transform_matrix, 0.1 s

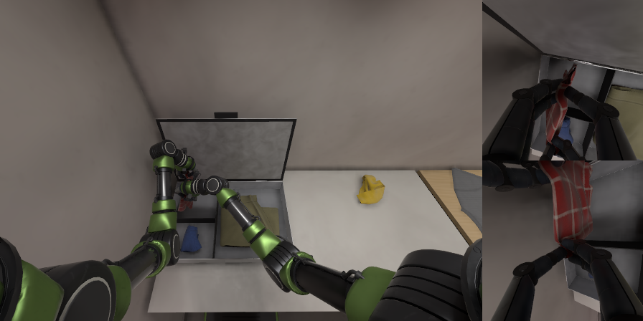R 494 268 231, 15 52 -84, -3 -85 -53, 0, tips 0 -1 142, 12 7 147, -12 15 143. L 608 271 231, 15 17 -97, 10 -98 -16, 0, tips 0 10 143, 12 -5 145, -12 -6 145. Base. Head 0 52. Camera 110 2 989, 61 0 -79, 0 -100 0
right matrix: 0.989 -0.028 0.148 0.494 -0.102 -0.849 0.518 0.268 0.111 -0.528 -0.842 0.231; gripper: 0.000; thumb: 0.000 -0.001 0.142; index: 0.012 0.007 0.147; middle: -0.012 0.015 0.143
left matrix: 0.984 0.102 0.145 0.608 0.076 -0.982 0.174 0.271 0.160 -0.160 -0.974 0.231; gripper: 0.000; thumb: 0.000 0.010 0.143; index: 0.012 -0.005 0.145; middle: -0.012 -0.006 0.145
base: 0.000 0.000 0.000
head: 0.002 0.906

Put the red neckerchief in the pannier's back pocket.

right matrix: 0.989 -0.028 0.147 0.496 -0.111 -0.800 0.590 0.300 0.101 -0.599 -0.794 0.210; thumb: 0.000 0.019 0.129; index: 0.012 -0.019 0.134; middle: -0.012 0.008 0.140
left matrix: 0.983 0.108 0.151 0.611 0.066 -0.964 0.258 0.302 0.174 -0.243 -0.954 0.211; thumb: 0.000 -0.013 0.130; index: 0.012 0.013 0.135; middle: -0.012 0.013 0.135
